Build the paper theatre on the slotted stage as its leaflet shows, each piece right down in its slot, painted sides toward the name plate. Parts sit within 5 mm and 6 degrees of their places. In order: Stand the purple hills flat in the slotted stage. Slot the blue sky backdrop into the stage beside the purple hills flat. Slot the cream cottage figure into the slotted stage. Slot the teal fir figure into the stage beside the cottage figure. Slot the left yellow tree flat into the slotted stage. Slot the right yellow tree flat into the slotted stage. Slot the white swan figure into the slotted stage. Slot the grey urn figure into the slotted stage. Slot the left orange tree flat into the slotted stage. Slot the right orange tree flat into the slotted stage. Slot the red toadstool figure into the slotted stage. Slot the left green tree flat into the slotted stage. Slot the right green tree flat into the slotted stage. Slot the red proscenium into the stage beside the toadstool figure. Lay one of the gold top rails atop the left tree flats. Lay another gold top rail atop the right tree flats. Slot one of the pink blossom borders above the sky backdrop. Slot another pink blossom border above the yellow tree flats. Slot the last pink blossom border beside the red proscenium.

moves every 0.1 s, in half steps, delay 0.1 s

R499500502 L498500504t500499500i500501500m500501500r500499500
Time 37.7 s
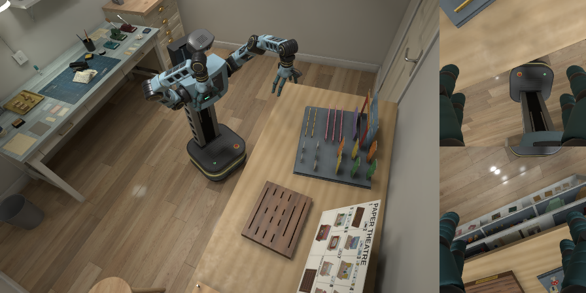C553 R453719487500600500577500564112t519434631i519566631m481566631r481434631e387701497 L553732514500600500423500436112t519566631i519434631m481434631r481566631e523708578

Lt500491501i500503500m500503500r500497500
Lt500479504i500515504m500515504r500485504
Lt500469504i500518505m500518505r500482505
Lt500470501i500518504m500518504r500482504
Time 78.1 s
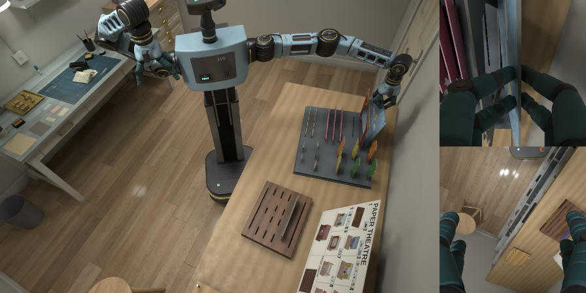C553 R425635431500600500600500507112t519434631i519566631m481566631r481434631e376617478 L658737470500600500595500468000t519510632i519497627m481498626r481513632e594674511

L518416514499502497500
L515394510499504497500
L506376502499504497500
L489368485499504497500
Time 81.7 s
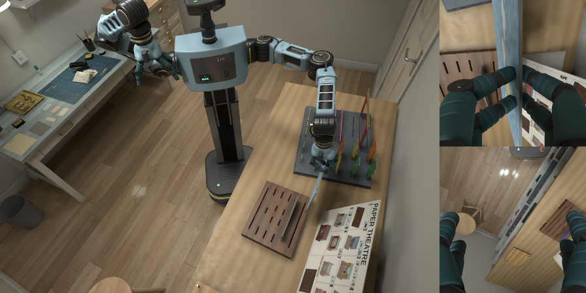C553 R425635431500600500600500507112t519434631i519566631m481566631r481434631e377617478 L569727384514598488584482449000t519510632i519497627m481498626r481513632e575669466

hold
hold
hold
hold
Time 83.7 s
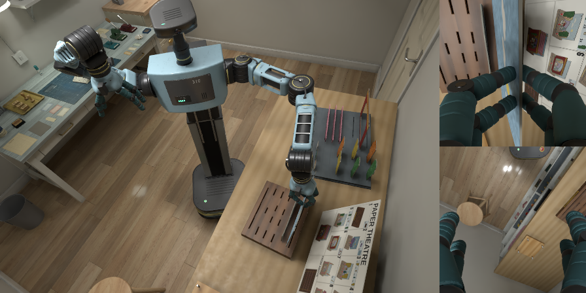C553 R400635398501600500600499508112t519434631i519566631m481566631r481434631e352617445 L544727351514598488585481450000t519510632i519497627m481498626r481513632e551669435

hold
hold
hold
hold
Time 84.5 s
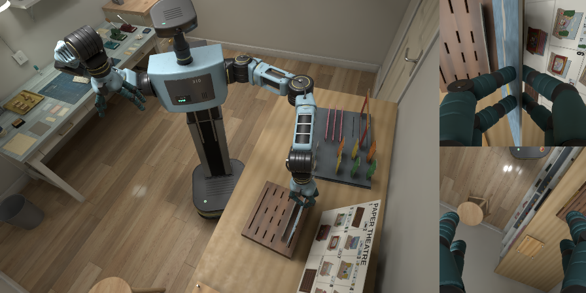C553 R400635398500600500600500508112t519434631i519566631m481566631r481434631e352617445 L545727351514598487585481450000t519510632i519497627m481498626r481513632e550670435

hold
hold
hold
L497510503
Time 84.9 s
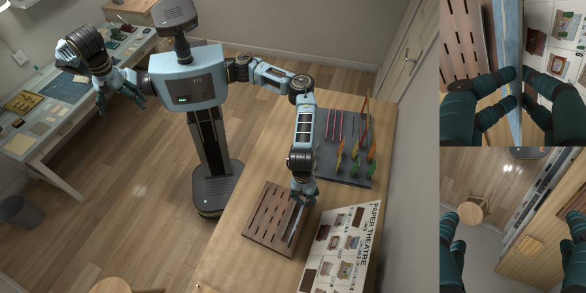C553 R401635399500600500600500508112t519434631i519566631m481566631r481434631e352617445 L545727352514598487585481450000t519510632i519497627m481498626r481513632e550670435

L497522503
L495534502
L493540501500502500500
L493536501
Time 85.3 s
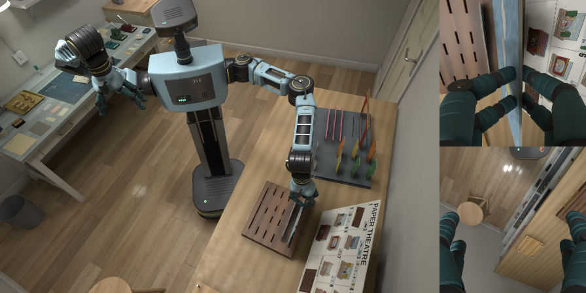C553 R401635399500600500600500508112t519434631i519566631m481566631r481434631e352617445 L545730352514598487585481450000t519510632i519497627m481498626r481513632e550671434

L496526500
L497514503
hold
L498500504
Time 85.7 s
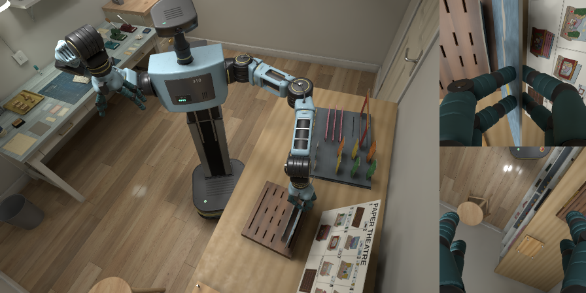C553 R401635399500600500600500508112t519434631i519566631m481566631r481434631e352617445 L544736351514598487584481449000t519510632i519497627m481498626r481513632e550673434

hold
hold
hold
L498500504497500492500
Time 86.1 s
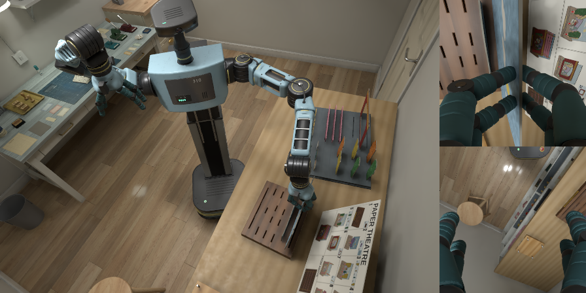C553 R401635399500600500600500508112t519434631i519566631m481566631r481434631e352617445 L544736351514598487584481449000t519510632i519497627m481498626r481513632e550673434

L497502503494500487500
L497502503
L497502503
hold
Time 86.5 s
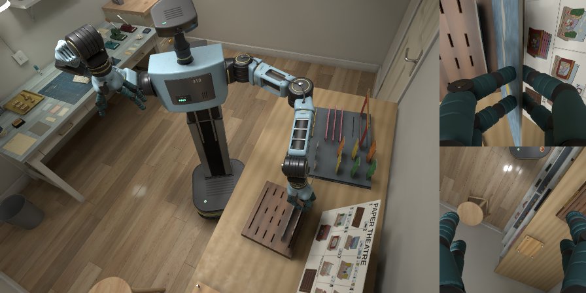C553 R401635399500600500600500508112t519434631i519566631m481566631r481434631e352617445 L544737351519597485583476450000t519510632i519497627m481498626r481513632e550673434

L498500504
hold
hold
hold
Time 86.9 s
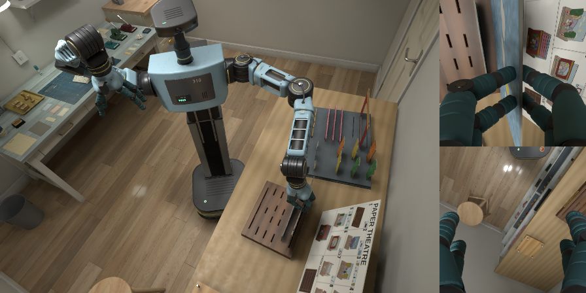C553 R401635399500600500600500508112t519434631i519566631m481566631r481434631e352617445 L544737351519597484583475450000t519510632i519497627m481498626r481513632e550673434

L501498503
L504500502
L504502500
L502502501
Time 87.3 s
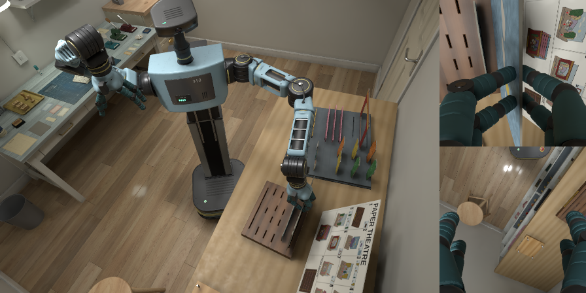C553 R401635399500600500600500508112t519434631i519566631m481566631r481434631e352617445 L544737351519597484583475450000t519510632i519497627m481498626r481513632e550673434

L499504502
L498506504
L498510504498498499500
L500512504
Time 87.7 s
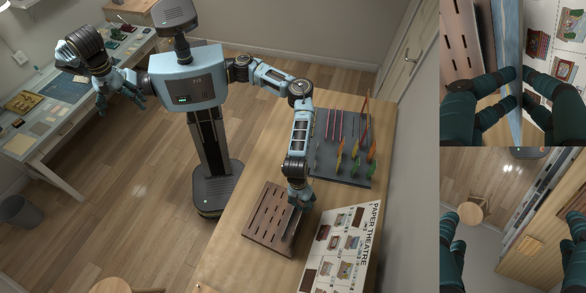C553 R401635399500600500600500508112t519434631i519566631m481566631r481434631e352617445 L545738351519597484583475450000t519510632i519497627m481498626r481513633e550673434

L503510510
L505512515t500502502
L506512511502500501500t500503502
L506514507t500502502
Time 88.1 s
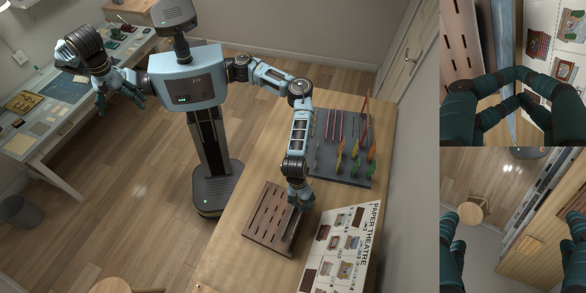C553 R400635399500600500600500508112t519434631i519566631m481566631r481434631e352617445 L545739352520597484583474451000t518508631i519499626m481501624r481512632e551674435

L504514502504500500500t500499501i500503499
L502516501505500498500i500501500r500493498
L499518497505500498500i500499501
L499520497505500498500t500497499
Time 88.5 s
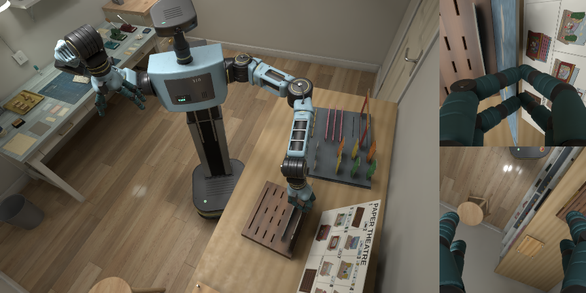C553 R400635399500600500600500508112t519434631i519566631m481566631r481434631e352617445 L545739352520597485583475450000t518513634i519502625m481502624r481513632e550674434

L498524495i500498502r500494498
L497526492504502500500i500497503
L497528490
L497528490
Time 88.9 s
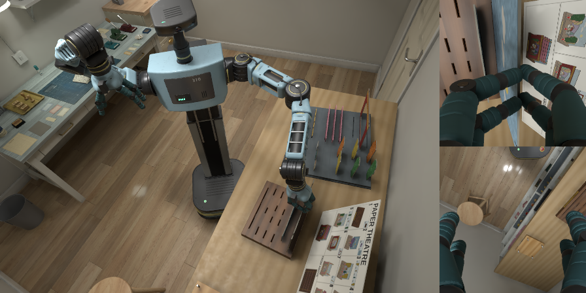C553 R400635400500600500600500508112t519434631i519566631m481566631r481434631e352617445 L545740352522597487583474451000t518514634i519503623m481504623r481515633e548674432

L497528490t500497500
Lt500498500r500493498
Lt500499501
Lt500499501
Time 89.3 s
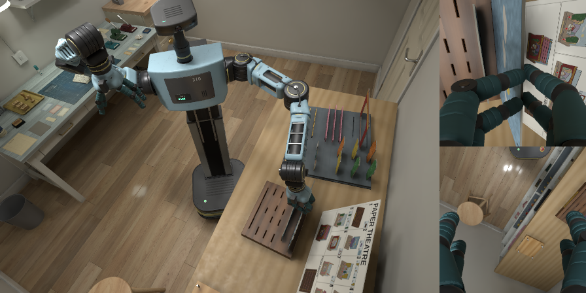C553 R400635400500600500600500508112t519434631i519566631m481566631r481434631e352617445 L545741351523597488583474450000t519516635i519506621m481504622r481517633e547675431

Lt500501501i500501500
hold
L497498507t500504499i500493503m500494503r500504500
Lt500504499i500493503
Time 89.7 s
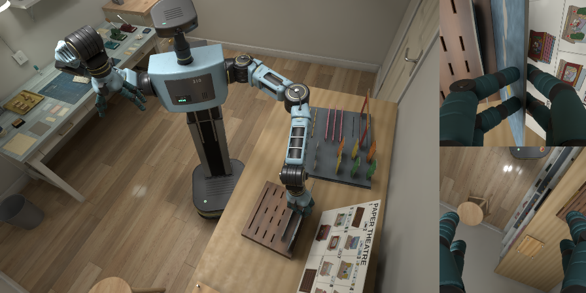C553 R401635398500600500600500508112t519434631i519566631m481566631r481434631e352617445 L544744350522597488583475449000t519516636i519500626m481503623r481516633e547676431

Lt500504499i500493503m500494503r500503499
Lt500504499i500493503m500493503r500503499
L499500502t500504498i500495502r500503499
Lt500504498m500496502
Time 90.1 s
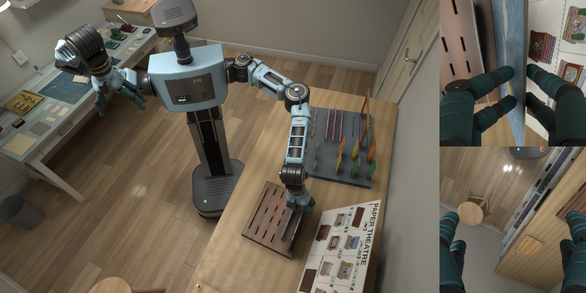C553 R401635399500600500600500508112t519434631i519566631m481566631r481434631e352617445 L544744350521597488583475449012t519521635i519493629m481496626r481519633e547676431

Lt500503498i500498501m500498502r500502499
Lt500500498
Lt500498498m500499501r500501499
Lm500498502
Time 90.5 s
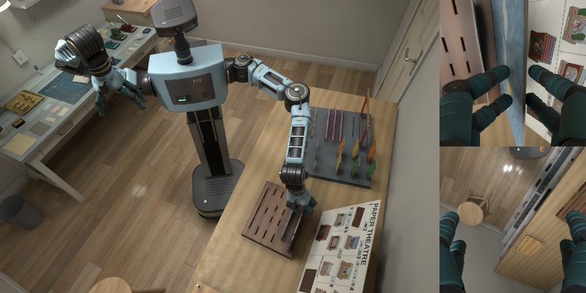C553 R401635399500600500600500508112t519434631i519566631m481566631r481434631e352617445 L544744350521597488583475449018t519523631i519489631m481492629r481522631e547676431

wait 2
L498486504m500498501
L498472504
L500452506
L502440512500498500500
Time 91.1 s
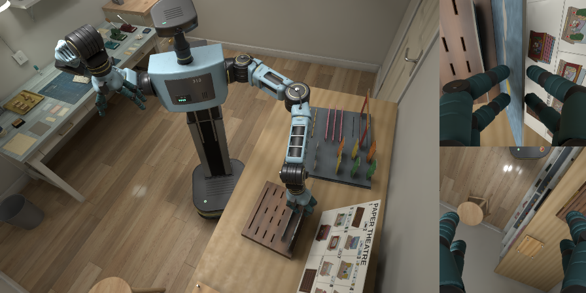C553 R401635399500600500600500508112t519434631i519566631m481566631r481434631e352617445 L544742350521597488583475449017t519522631i519489631m481490631r481522631e547675431

L509432532499498497500
L520436558499496497500
L532446586498494495500
L541460607500492496500
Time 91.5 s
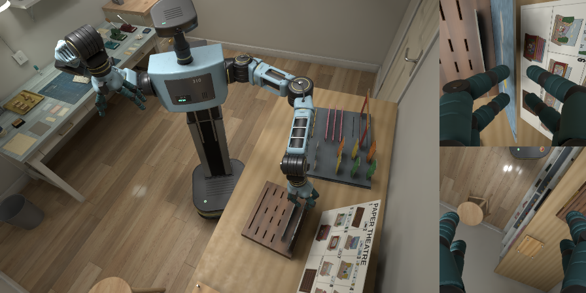C553 R401635399500600500600500508112t519434631i519566631m481566631r481434631e352617445 L546732354522597487583474450017t519522631i519489631m481489631r481522631e551671436

L547482623498492495500
L548502625498490495500
L550522626498490495500
L549538624500488496500
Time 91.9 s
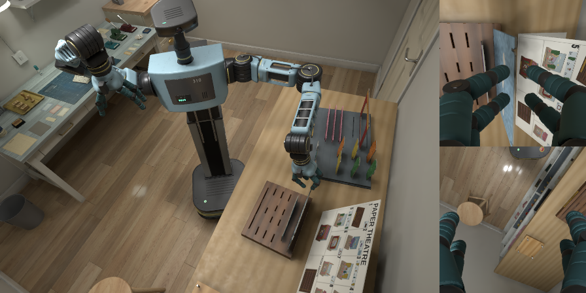C553 R401635399500600500600500508112t519434631i519566631m481566631r481434631e352617445 L553728372526596486584471455017t519522631i519489631m481489631r481522631e562670452

L549554619500488494500
L547564614499488493500
L547574608499488493500
L545582602498488495500
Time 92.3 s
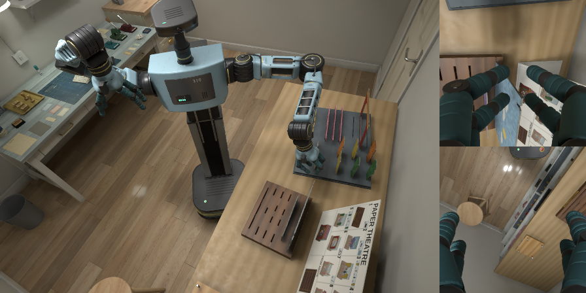C553 R401635399500600500600500508112t519434631i519566631m481566631r481434631e352617445 L562736391530594486586467461017t519522631i519489631m481489631r481522631e568673471

L545588596498490495500
L541592590498490495500
L538594578498492495500
L531592567498494495500
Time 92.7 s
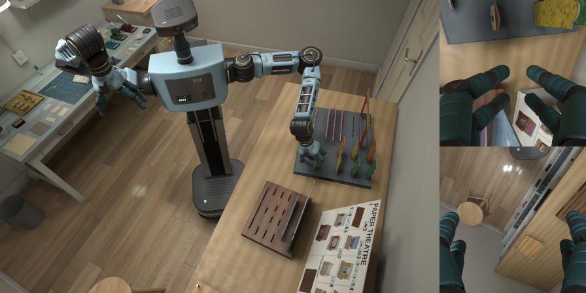C553 R401635399500600500600500508112t519434631i519566631m481566631r481434631e352617445 L569750407534593487587464466017t519522631i519489631m481489631r481522631e569675484

L523582550500494496500
L515570536499496497500
L507552520
L502536512
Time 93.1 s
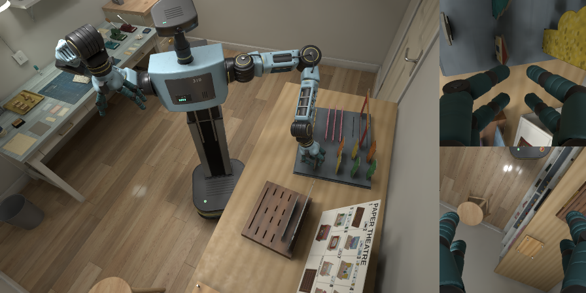C553 R401635399500600500600500508112t519434631i519566631m481566631r481434631e352617445 L574764415537592488587461470017t519522631i519489631m481489631r481522631e568675487

hold
L498508504
hold
hold
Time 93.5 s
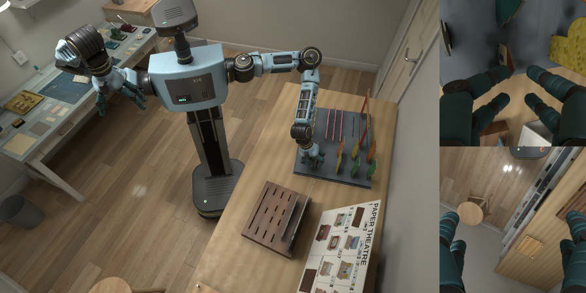C553 R401635399500600500600500508112t519434631i519566631m481566631r481434631e352617445 L575769417537592487587461470017t519522631i519489631m481489631r481522631e568676486

hold
L497512501
L498524499
L497536501
L499536502
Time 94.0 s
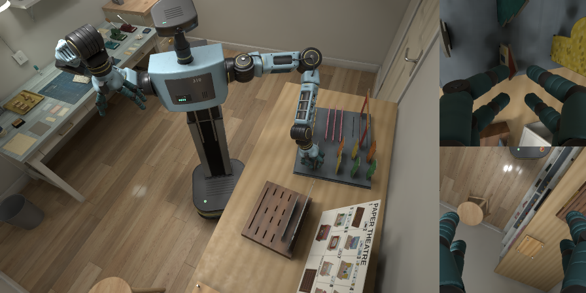C553 R401635399500600500600500508112t519434631i519566631m481566631r481434631e352617445 L575771417537592487587461470017t519522631i519489631m481489631r481522631e569676485

L498526504
hold
L497504501
L497500501
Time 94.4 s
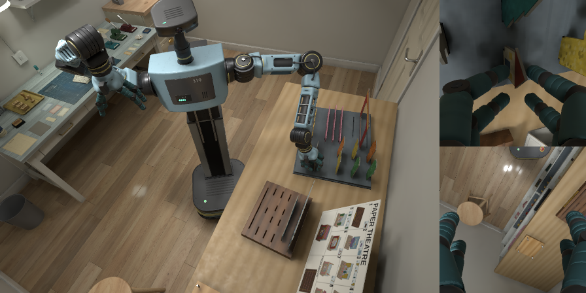C553 R401635399500600500600500508112t519434631i519566631m481566631r481434631e352617445 L575776417537592487587461470017t519522631i519489631m481489631r481522631e569677482

hold
hold
Lt500495500i500507497m500501500
hold
Li500507497
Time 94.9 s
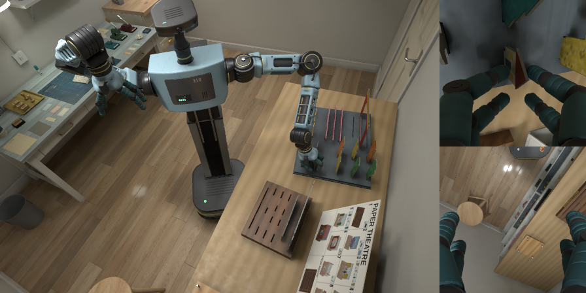C553 R401635399500600500600500508112t519434631i519566631m481566631r481434631e352617445 L575776416537592487587461470015t519521631i519490630m481489631r481522631e569677482

Lt500498500i500507497m500501500
Li500507497
Li500507496
hold
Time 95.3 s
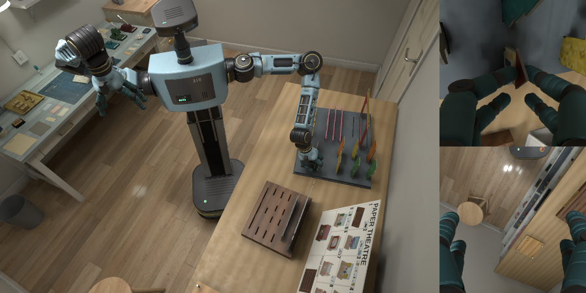C553 R401635399500600500600500508112t519434631i519566631m481566631r481434631e352617445 L575776416537592487587461470002t519517631i519499627m481490631r481522631e569677482

Li500505497
Lt500499500i500506496
Lt500498500i500506496
Lt500497500
